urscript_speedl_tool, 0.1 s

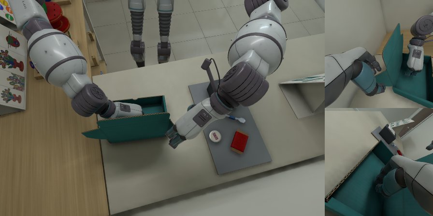R -91 788 263, 5 97 -23, 98 -1 18, 0, tips 20 50 152, 30 63 153, 6 63 154. L 77 603 197, -19 97 16, 64 0 77, 43, tips 22 -26 153, 30 -90 155, 5 -90 155. Base. Camera 1633, 4 92 40, 100 -4 0

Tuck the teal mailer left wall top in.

speedl(in_tool([0.000, 0.000, 0.000, 0.00, 0.00, 0.00]), a=5) # right
rq_move(255) # right
set_thumb([0.000, 0.000, 0.000]) # right
set_index([0.000, 0.000, 0.000]) # right
set_middle([0.000, 0.000, 0.000]) # right
speedl(in_tool([-0.008, -0.001, 0.069, 0.00, 0.00, 0.00]), a=5) # left
rq_move(162) # left
set_thumb([0.000, 0.000, 0.000]) # left
set_index([0.000, 0.000, 0.000]) # left
set_middle([0.000, 0.000, 0.000]) # left
set_base([0.000, 0.000, 0.00])
